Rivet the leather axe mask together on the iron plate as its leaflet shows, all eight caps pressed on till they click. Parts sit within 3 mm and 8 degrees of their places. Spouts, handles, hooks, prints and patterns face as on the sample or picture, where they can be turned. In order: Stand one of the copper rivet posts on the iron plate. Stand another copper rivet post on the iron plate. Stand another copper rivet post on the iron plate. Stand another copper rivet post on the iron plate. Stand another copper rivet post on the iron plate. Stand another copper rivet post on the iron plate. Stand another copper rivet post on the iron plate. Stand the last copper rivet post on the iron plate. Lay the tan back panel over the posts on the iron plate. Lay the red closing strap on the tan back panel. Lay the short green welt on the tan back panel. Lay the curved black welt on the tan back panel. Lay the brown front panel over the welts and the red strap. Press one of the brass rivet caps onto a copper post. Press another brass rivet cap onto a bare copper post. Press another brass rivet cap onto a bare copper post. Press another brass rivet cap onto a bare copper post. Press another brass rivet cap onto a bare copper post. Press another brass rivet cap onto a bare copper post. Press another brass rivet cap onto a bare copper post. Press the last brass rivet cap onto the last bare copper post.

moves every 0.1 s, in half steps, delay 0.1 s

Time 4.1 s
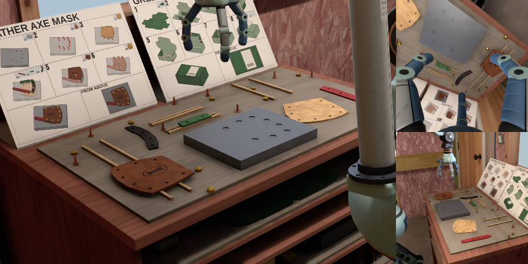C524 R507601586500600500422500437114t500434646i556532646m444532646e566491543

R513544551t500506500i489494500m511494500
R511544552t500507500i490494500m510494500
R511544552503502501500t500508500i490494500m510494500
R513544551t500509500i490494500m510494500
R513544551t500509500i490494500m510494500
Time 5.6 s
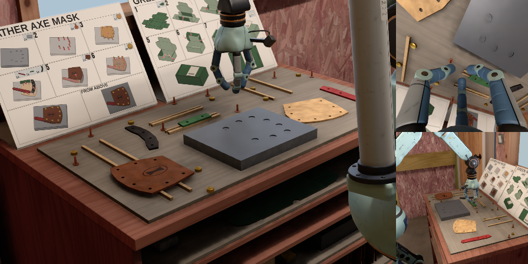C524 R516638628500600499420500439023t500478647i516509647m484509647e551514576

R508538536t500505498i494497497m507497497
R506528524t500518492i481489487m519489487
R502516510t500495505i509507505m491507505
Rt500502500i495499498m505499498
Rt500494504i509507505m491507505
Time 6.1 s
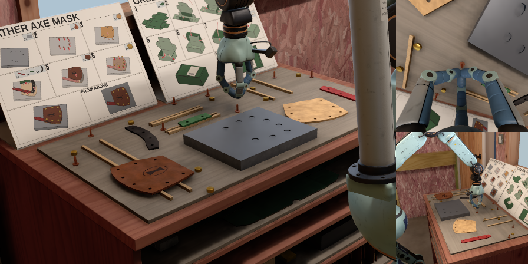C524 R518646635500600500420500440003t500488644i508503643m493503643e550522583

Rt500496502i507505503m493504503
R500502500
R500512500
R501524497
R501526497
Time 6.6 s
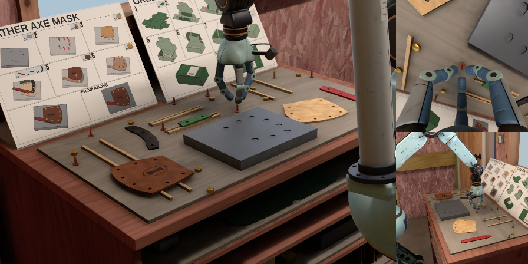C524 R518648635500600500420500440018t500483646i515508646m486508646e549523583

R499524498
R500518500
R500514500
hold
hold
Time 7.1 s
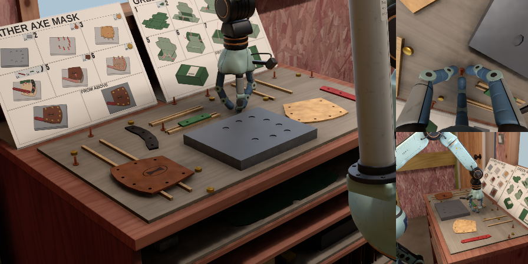C524 R518653635500600500420500440018t500483646i515509646m486508646e548526585

Rt500505500i496498500m504498500
hold
Ri496498500
Rt500505500i496498500m504498500
Ri496498500m504498500
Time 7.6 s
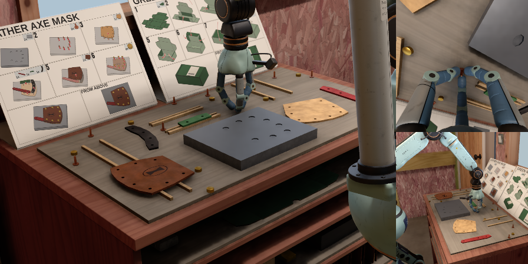C524 R518653635500600500420500440009t500488646i511507646m489506646e548526585

Rt500505500i496497500m504498500
Rt500505500i496497500m504498500
Rt500501500i499499500m501500500
Rt500503498i495497497m505497497
Rt500506496i491495494m509494494
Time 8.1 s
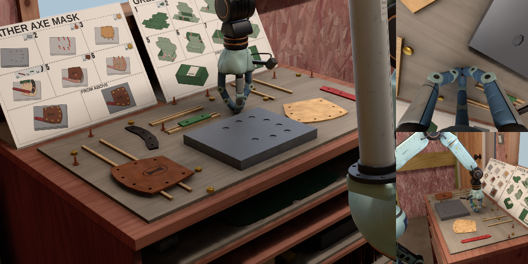C524 R518653635500600500420500440003t500492647i508505647m492505647e548526585

hold
Ri492496495m508496495
Ri493496496
hold
hold
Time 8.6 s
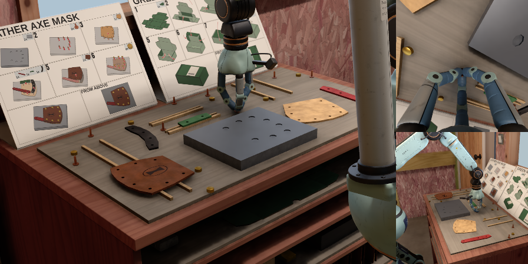C524 R518653635500600500420500440001t500492646i507504646m493504646e548526585

R500496500
R501490497
R502482488
R503476475
R505470455
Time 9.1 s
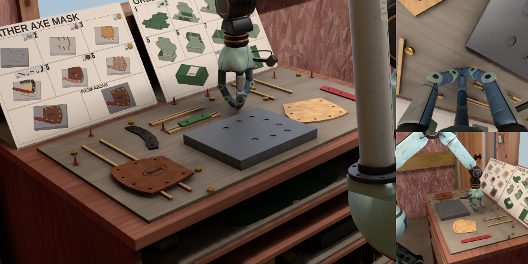C524 R518650633500600500420500440001t500492646i507504646m493504646e549524584

R506470437
R509474418
R512476404
R513480397
R512486393
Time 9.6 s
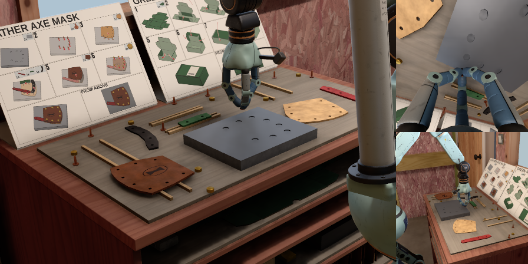C524 R521643612500600501420500440001t500492646i507504646m493504646e551512572

R512490393
R513494395
R512498408
R510502424
R506506446
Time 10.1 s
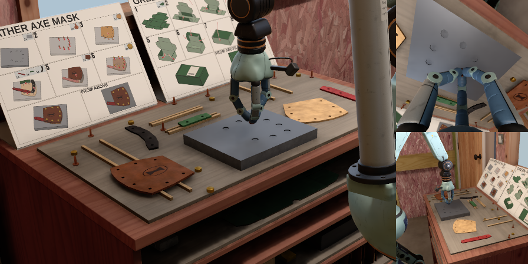C524 R524641585500600501420501440001t500492646i507504646m493504646e554502559

R502508464m507495496
R501506482
hold
hold
hold
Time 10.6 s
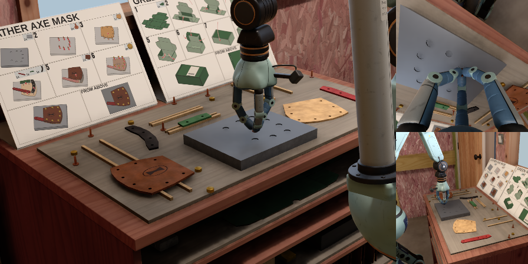C524 R525642578500600500420500440001t500492646i507504646m492504646e553501556

R501512502
R501522502
R498522501
R498518501
R500512500
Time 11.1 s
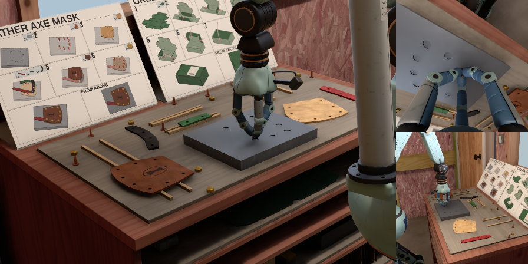C524 R524646579500600500420500440001t500492646i507504646m492504646e551503558

R502508499
hold
R500504500
hold
hold
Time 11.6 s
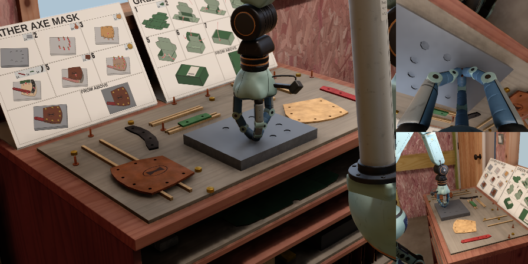C524 R525648579500600500420500440000t500492646i507504646m492504646e549505559

Rt500504498i494498497m506497497
R500500500t500502499i498499499m502499499
Rt500499500i501500500m499501500
Rt500497500i503501500m497501500
Rt500495500i504502500m496502500
Rt500491500i507504500m493504500
Rt500494500i505503500m495503500
hold
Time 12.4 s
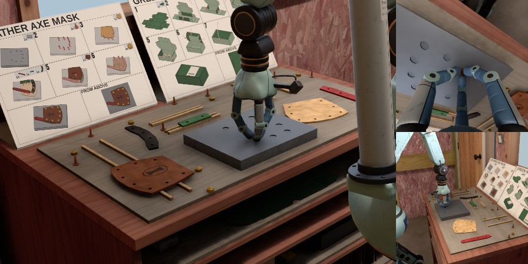C524 R525648579500600500420500440011t500487646i511506646m488506646e549505559

hold
hold
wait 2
R500488500
R496478502
R483476511500504500500
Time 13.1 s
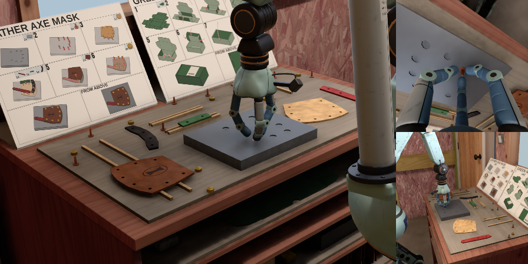C524 R524646579500600500420500440018t500483646i515508646m485508646e550504559

R464476524500508500500
R441482535500512500500
R427490543500516500500
R415496551500518500500
R412498554501520502500
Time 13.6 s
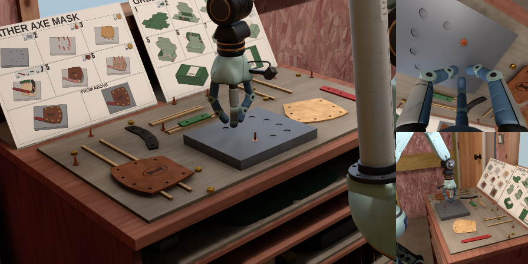C524 R511642587501600500414500449018t500483646i515508646m485508646e548505559

R410502555501520502500
R412504554501520502500
R410506555500520500500
R412508554500518500500
R422512547501516502500
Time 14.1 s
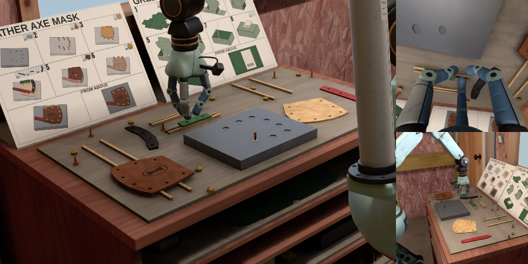C524 R486642602501600500406501466018t500483646i515508646m485508646e537517565

R434512540501514502500
R453512528501510502500
R471512519501506502500
R486508508
hold
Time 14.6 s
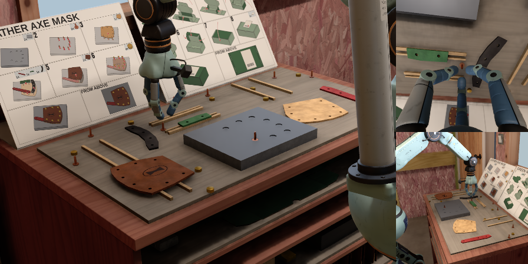C524 R472646611500600500403500475018t500483646i515508646m485508646e528530570

R500500500
hold
R500502500
R498514501
R498526501
R499528503
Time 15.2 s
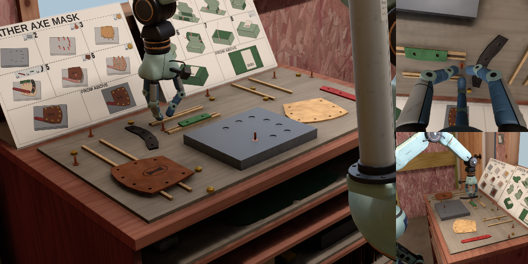C524 R472647611500600500403500475018t500483646i515508646m485508646e528531571

R500524500
R502518499
R500512500
R500506500
hold
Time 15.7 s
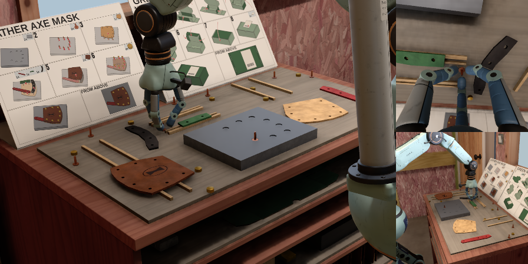C524 R472653611500600500403500475018t500483646i515508646m485508646e526535572

R500500500
Rt500505500i496498500m504498500
hold
Rt500505500m504498500
Rt500505500i496498500m504498500
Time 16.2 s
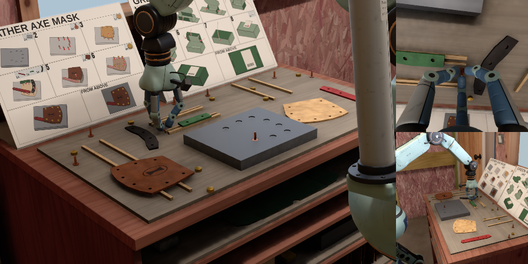C524 R472653611500600500403500475011t500487646i512507646m488507646e526535572

Rt500505500i496498500m504498500
Rt500505500i496498500m504498500
Rt500505500i496497500m504498500
Rt500501499i498499499m502499499
Rt500504497i494496496m506497496
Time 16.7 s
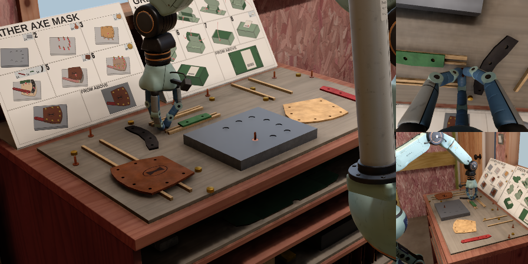C524 R472653611500600500403500475002t500493647i509505647m491505647e526535572

Rt500506496i491495494m509495494
Rm508495495
hold
Ri492496496m507496496
hold
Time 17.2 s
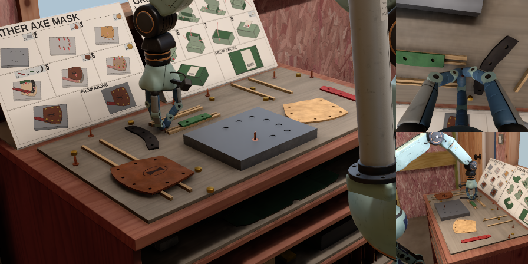C524 R472653611500600500403500475000t500493646i508504646m492504646e526535572

hold
R500496500
R500490500
R506480498
R515472494
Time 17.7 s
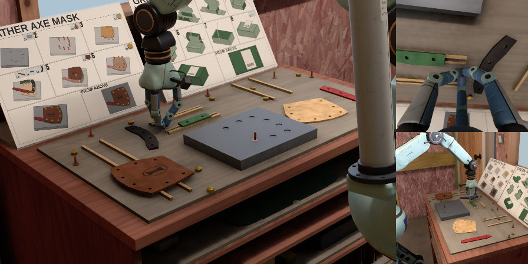C524 R472652611500600500403500475000t500493646i508504646m492504646e526534572

R536472483
R558476474
R580478464
R593482457
R598484455
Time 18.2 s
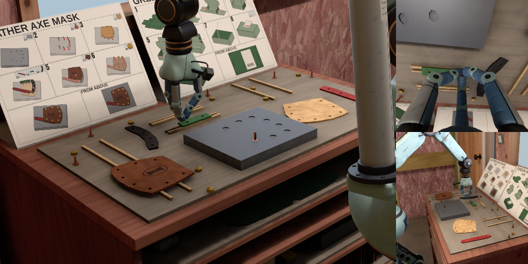C524 R487645604499600500403499475000t500493646i508504646m492504646e534522568

R598486455
R600490454
R600492454
R598494455
R599494457
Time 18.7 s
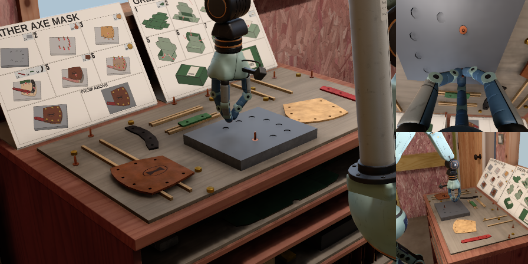C524 R514642591499600500403499475000t500493646i508504646m492504646e548507562

R586498462
R569502467
R549506477
R533508486
R517504493
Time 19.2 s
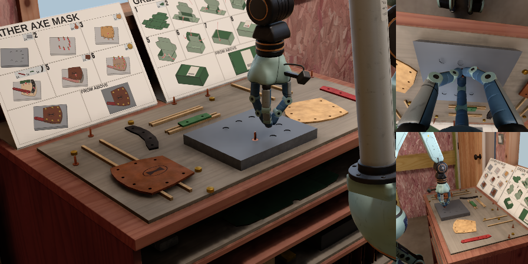C524 R533642582500600500403500475000t500493646i508504646m492504646e557500558

hold
hold
hold
R500512500
R501522502
R501522502
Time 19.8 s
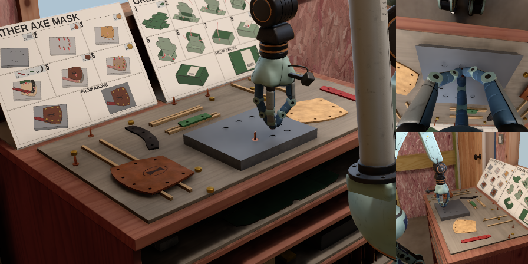C524 R535643582500600500403500475000t500493646i508504646m492504646e557500559

R500518500
R500512500
R500508500
R500504500
R500504500
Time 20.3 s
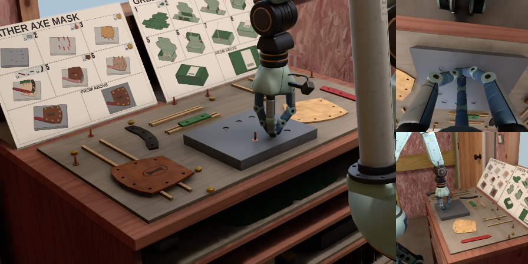C524 R535648582500600500403500475000t500493646i508504646m492504646e554503562

hold
hold
hold
Rt500503499i496498498m504499498
R500500500t500500499i499500500m501500500
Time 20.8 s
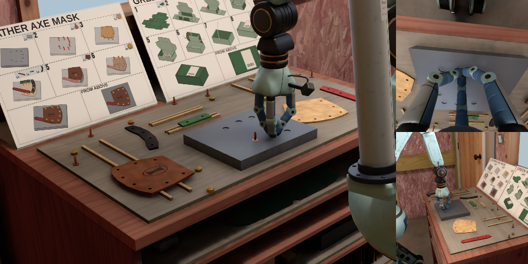C524 R535648582500600500403500475000t500493646i508504646m492504646e554503562

Rt500498500i502501500m498501500
R500500500t500496500i504502500m496502500
Rt500491500i507504500m493504500
Ri506504500
Ri504502500m497502500
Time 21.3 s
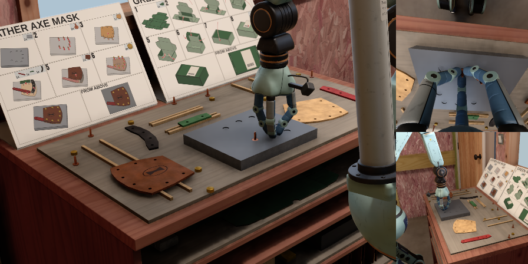C524 R535648582500600500403500475009t500488646i511506647m489506646e554503562

Ri501501500m499501500
hold
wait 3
R500490500
R499478503
R494470516
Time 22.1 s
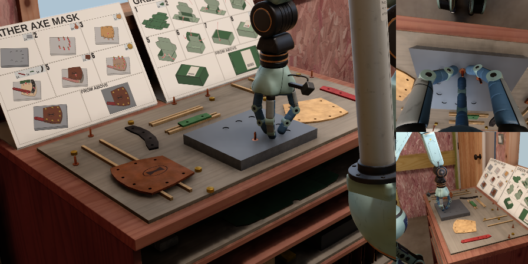C524 R535647582500600500403500475018t500483646i515508647m485508646e555503561

R486468534
R474474558
R467484577
R463490587
R462494592
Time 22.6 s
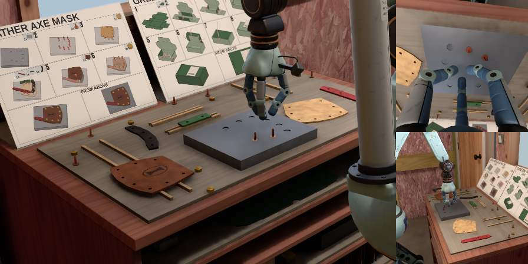C524 R530640594500600500403500475018t500483646i515509647m485508646e557502562

R462498592
R462502592
R462502592
R461504590
R462506592
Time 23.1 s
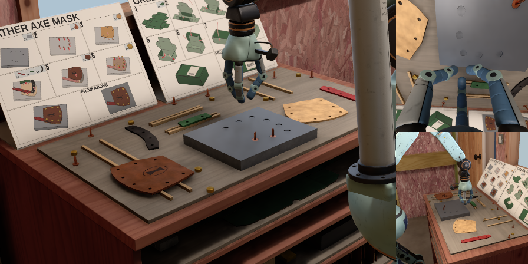C524 R519640619500600499403500475018t500483646i515509647m485508646e552512573

R462508592
R461508590
R461508590503502501500
R464510591
R463512589
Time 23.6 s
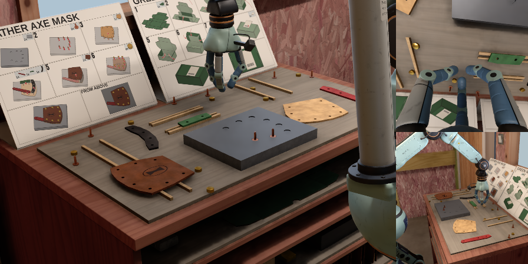C524 R509641644500600499403500475018t500483646i515509647m485508646e547527585

R466514579
R470514569
R478512552
R486512534
R492508516
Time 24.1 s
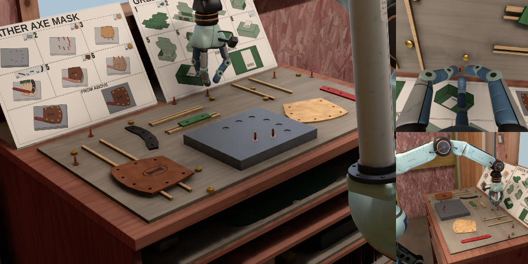C524 R501645663500600499403500476018t500483646i515509647m485508646e543549595

R498502505
hold
hold
R498514501
R497526499
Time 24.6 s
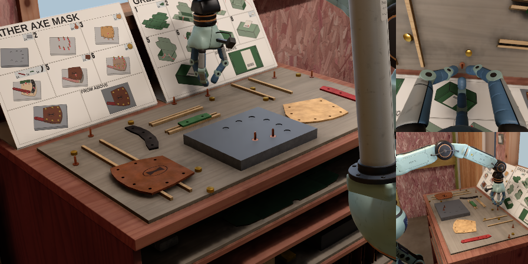C524 R500646666500600500403500476018t500483646i515509647m485508646e542553596

R499528498
R500524500
R500520500
R500512500
R500506500
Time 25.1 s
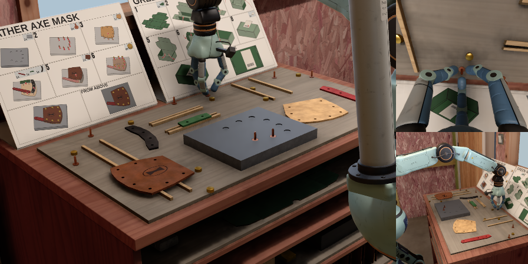C524 R500652666500600500403500476018t500483646i515509647m485508646e542556597

hold
hold
Rt500504500i496498500m504498500
hold
Rt500504500i496497500m504498500
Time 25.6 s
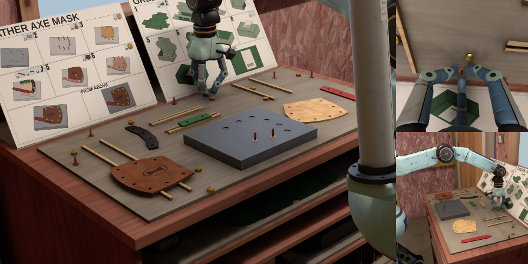C524 R500653666500600500403500476015t500485646i513508647m487508647e542557597

Rt500504500i495497500m504498500
Rt500504500m504498500
Rt500504500i495497500m504498500
Rt500504500i495497500m504497500
Rt500501500i499500499m505497500
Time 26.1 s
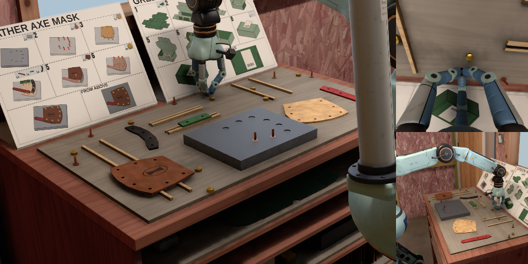C524 R500653666500600500403500476003t500490647i508504647m492505647e542557597

Rt500502499i496498497m504498498
Rt500506496i491495494m508496494
Rt500505497i493496496m505497495
hold
Ri495497497m505497497
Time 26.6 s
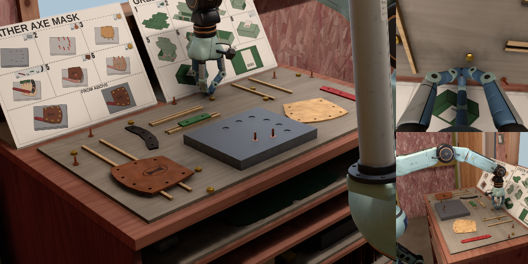C524 R500653666500600500403500476001t500491646i507504646m493504646e542557597

hold
hold
R502496499
R503490497
R507484486
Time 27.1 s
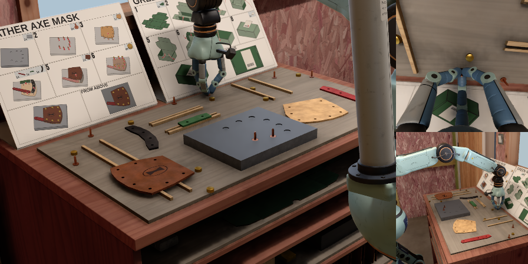C524 R500652666500600500403500476001t500491646i507504646m493504646e542556597

R512478476
R522474458
R533474443
R542476428
R546480418t500505498i494495497m506496497
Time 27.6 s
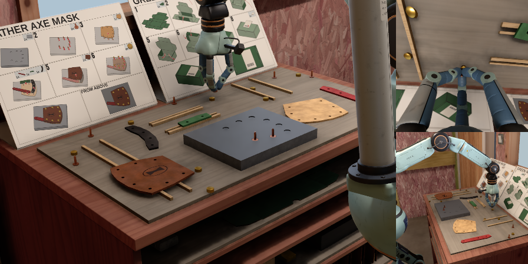C524 R506647655500600501403500476001t500491646i507504646m493504646e544541592

R548484413t500505497i493495496m507496496
R548488413t500506497m507495496
R550488412i493495495
R550490412
R550492412m507496496
